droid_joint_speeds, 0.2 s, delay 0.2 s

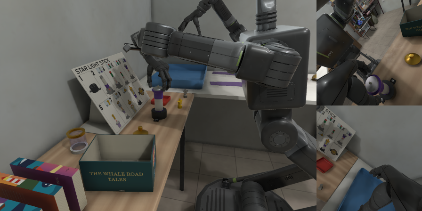R joints 128 85 -69 115 95 -102 30, 375 -403 334, 0 0 -100, 100 0 0, 96, tips 15 -12 123, 21 106 124, 4 106 125, -13 107 122, -28 104 102. L joints 112 2 -101 65 130 -115 -138, 451 11 150, -1 0 -100, 91 -41 -1, 68, tips 19 -5 124, 23 -88 125, 5 -89 126, -10 -43 59, -22 -40 54. Torso joints 182. Base. Camera 198 812 415, 28 -88 -39, -96 -29 -3

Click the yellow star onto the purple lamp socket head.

[0.00, -0.01, 0.00, -0.02, 0.00, -0.01, 0.00, 0.00, 0.000, 0.000, 0.000, 0.000, 0.000, 0.000, 0.000, 0.000, 0.000, 0.000, 0.000, 0.000, 0.000, 0.000, 0.000, -0.18, -0.25, 0.30, 0.02, -0.04, 0.08, 0.46, 0.28, 0.000, 0.000, 0.000, 0.000, 0.000, 0.000, 0.000, 0.000, 0.000, 0.000, 0.003, 0.010, 0.001, 0.001, 0.006, -0.004, 0.000, 0.000, 0.00]
